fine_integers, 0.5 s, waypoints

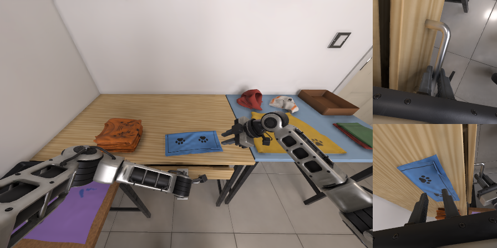R 492 -171 909, 34 51 -79, -94 17 -30, 29. L 382 15 718, 43 0 -90, -90 0 -43, 12. Base. Head 0 42. Camera 124 0 1329, 74 0 -67, 0 -100 0
49159,-17149,90929,-16888,18290,2002,2906,38236,1468,71772,-19715,19788,-4505,1173,0,0,0,-13,7324

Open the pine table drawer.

50476,-14466,91566,-22156,15281,-134,3206,32273,1517,71791,-20235,20478,-3575,40,2,-2,1,-28,7324
